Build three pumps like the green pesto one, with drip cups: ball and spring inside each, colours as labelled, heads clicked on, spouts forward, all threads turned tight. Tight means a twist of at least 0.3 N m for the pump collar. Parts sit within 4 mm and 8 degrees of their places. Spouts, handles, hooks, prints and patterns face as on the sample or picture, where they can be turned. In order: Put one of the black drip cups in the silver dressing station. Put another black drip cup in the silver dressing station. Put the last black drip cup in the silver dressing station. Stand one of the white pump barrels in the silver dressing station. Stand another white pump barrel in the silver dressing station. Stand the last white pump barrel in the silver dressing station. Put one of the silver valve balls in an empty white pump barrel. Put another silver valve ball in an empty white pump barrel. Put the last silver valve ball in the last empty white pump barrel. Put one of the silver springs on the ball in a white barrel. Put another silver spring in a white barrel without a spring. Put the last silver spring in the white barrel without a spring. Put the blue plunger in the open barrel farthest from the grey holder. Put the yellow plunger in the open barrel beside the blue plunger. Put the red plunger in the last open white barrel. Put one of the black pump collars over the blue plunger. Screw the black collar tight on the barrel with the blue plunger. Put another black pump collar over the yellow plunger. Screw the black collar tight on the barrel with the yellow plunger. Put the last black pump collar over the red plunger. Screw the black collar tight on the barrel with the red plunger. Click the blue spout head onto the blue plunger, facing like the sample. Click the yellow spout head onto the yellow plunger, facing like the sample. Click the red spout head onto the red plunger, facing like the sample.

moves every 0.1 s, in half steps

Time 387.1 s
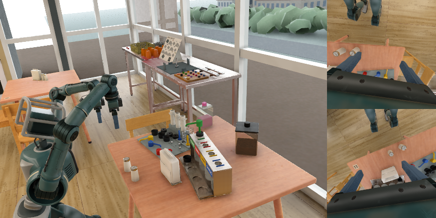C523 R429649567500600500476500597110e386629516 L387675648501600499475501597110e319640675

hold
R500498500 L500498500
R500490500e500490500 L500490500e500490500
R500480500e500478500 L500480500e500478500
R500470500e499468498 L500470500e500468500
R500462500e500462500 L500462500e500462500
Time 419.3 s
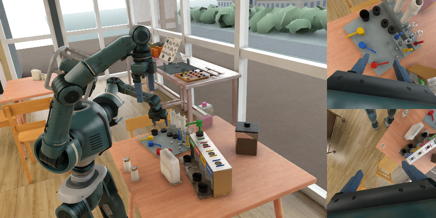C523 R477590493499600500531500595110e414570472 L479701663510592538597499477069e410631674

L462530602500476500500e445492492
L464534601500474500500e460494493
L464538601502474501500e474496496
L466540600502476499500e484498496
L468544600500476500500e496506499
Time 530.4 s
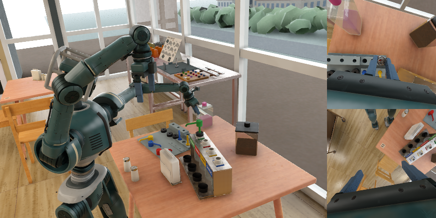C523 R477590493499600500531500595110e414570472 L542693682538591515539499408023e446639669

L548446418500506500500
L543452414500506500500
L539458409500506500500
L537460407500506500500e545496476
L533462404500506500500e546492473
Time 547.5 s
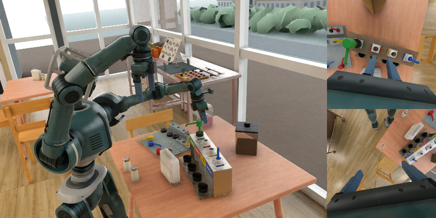C523 R477590493499600500531500595110e414570472 L541668598522598505527499404029e479637643

L473506602503496497500e436496572
L473512602503496497500e435500568
L473518602501496498500e431504561
L473524602501496498500
L472528601501496496500
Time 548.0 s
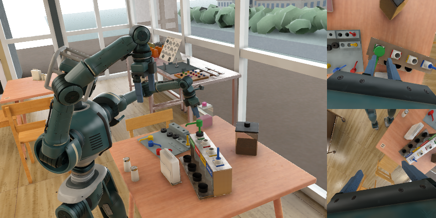C523 R477590493499600500531500595110e414570472 L533673626525597507531499405029e461638660

L471534599501496496500
L473540596501496498500
L475548591503496497500
L476556587503496497500
L477564582501496498500
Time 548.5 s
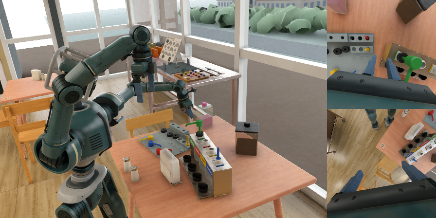C523 R477590493499600500531500595110e414570472 L527685650528596510534500406029e443638670

L480572577501496496500
L483580568501496496500
L484588557501496496500
L487594546501496496500
L490596535
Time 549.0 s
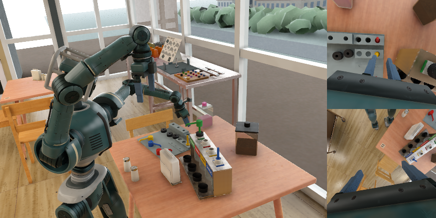C523 R477590493499600500531500595110e414570472 L522708666531594512538499407029e434636673

L494588523501498498500
L497574509
L499548502
L500524500
L500508500
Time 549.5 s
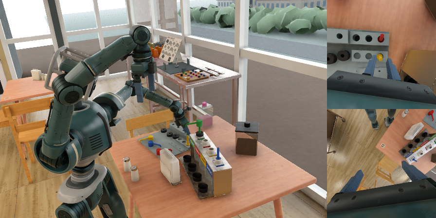C523 R477590493499600500531500595110e414570472 L522722668532594512538499408029e438637672

hold
hold
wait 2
L500510500
L500522500
L500534500
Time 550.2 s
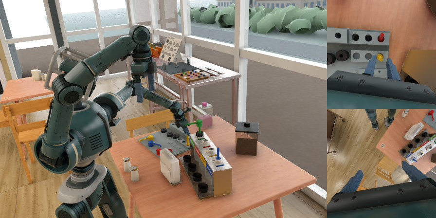C523 R477590493499600500531500595110e414570472 L522724668532594512538499408029e438638672

L498540501500500500488
L498536501
L500528500
L500516500
L500508500
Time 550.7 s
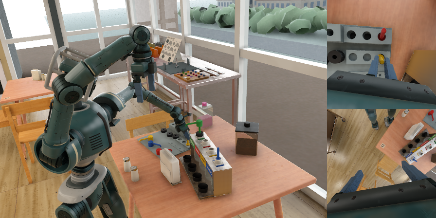C523 R477590493499600500531500595110e414570472 L522732668532594513538499408017e442640671

hold
hold
L500500500500500500491
hold
hold
